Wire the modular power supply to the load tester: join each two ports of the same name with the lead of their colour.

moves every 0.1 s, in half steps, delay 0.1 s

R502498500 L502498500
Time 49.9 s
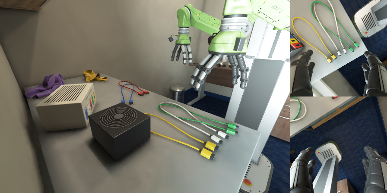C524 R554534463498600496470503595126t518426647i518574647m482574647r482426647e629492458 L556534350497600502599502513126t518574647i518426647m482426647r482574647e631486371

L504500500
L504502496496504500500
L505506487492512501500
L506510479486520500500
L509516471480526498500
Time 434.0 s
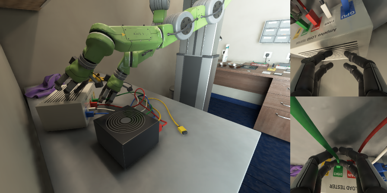C524 R446571396442581494522509403001t518492647i518508647m482508643r482490644e509505470 L423545371431570518474500403028t518521647i518477646m482478646r482522646e532491399

Rt500489500i500511500m500513505r500488504 Lt501502501
Rt500486500i500514500m500519504r500483503
Rm500514502 Lt501502500
Ri500507500m500505500r500495500 L502528504
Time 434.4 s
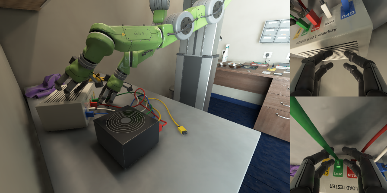C524 R446571396442581494522509403023t518479647i518519647m482522647r482478647e509505470 L423545371431570518474500403028t518521647i518477646m482478646r482522646e532491399

Rt500499500i500505500m500499499r500501500
L502524504
L502510504502498496500t500502501i500501502
L506490503503494494500
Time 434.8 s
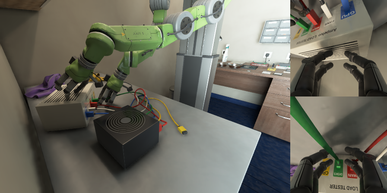C524 R446571396442581494522509403031t518477647i518524647m482523647r482476647e509505470 L423545371431570519474500403028t519522646i518478647m482478646r482522646e531491399

L528470503509484489500
R502498502 L557456502516474484500i500500499
L589470502520466478500t500499499
R502496504 L607492500521462476500
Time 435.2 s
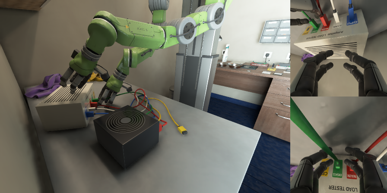C524 R446572396442581494523509403032t518477647i518525647m482523646r482477647e510506471 L431539371436575516488511401029t519523647i518479648m482478646r482522646e536494401

R502486504500500500500i500500499 L612508498523458473500
R505472506 L612510498521458474500
R507450509500498498500i500499500 L612510498519458474500
R509434513499492494500 L612508498519456476500
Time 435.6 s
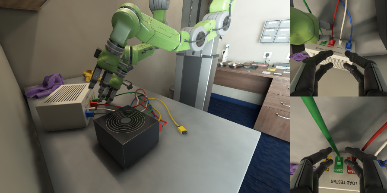C524 R447567397442581494523509403031t518477647i518524646m482523646r482477647e510505472 L455541370446584510521524405028t519522646i518479647m482478646r482522646e550502407

R514428515494478485500 L613508500517456476500
R517432512489464477500 L613508500516456476500
R517446508485452471500 L610512496516452476500
R515464504483448470500 L609516488515448474500
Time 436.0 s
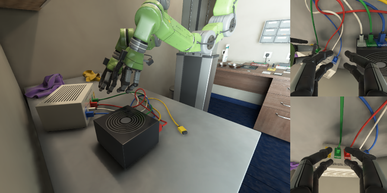C524 R450553398455587479542500409030t518477647i518523646m482523646r482477647e511502480 L479543370458591504555529421028t519522646i518479647m482478646r482522646e563506413

R514476500479446472500 L604524475513446474500
R514478498475446475500 L599530463509442475500
R514480498475452477500 L596534455507438475500
R512482501478458480500 L595536453505436475500
